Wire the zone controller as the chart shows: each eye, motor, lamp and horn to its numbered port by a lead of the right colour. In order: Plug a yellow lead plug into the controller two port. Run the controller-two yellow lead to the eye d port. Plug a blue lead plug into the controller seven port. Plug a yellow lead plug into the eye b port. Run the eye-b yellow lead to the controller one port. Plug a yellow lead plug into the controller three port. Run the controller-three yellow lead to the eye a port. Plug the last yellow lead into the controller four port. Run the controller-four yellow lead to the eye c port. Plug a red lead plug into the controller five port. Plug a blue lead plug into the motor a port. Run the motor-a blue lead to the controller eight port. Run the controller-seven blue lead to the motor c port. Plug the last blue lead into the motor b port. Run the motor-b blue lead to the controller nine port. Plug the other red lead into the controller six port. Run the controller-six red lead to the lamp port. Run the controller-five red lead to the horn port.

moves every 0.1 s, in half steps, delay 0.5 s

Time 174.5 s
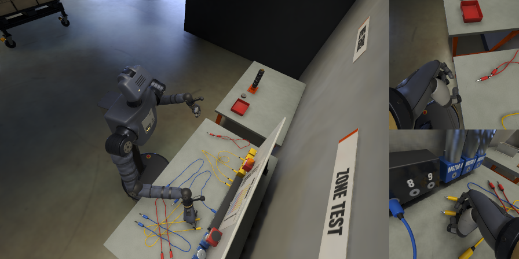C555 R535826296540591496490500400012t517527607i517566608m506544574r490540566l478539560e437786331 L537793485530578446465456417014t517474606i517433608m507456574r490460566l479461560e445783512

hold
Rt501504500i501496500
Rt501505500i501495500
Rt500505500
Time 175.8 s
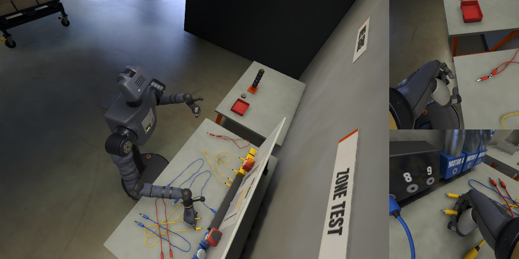C555 R535829296540591495489500401003t518533606i518558608m506544574r490540566l478539560e438787333 L537793485530578446465456417014t517474606i517433608m507456574r490460566l479461560e445783512

Rt500504499i501496499m500500497r500500497
Ri500496499m500500497r500500497l500500498
Rt500504498m500500497r500500497l500500498
R500500500m500500497l500500498
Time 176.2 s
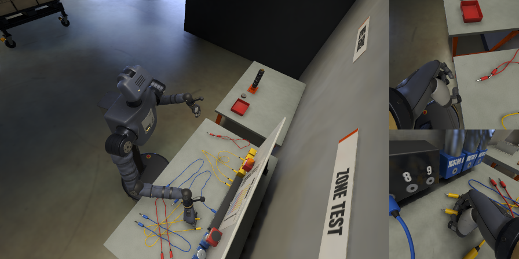C555 R535829296540591495489500401001t518534605i519557607m506544572r490540564l479539558e438787333 L537793485530578446465456417014t517474606i517433608m507456574r490460566l479461560e445783512

R500494500m500500497r500501497l500501498
R500484500m500500497l500501498
R499468498m500501498
R497450499499498498500e495494483
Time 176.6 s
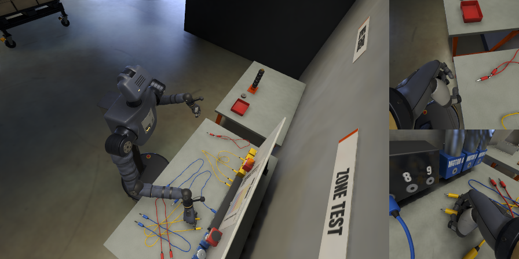C555 R535829296540591495489500401001t518534606i519557608m506544568r490540561l479540555e438787333 L537793485530578446464456417014t517474606i517433608m507456574r490460566l479461560e445783512

R491430497501494496500m500501499r499501499l500501499
R486416496500492494500
R481404493500490492500i501495497r499502499
R479398494500488492500t500506497i501493497e477486467
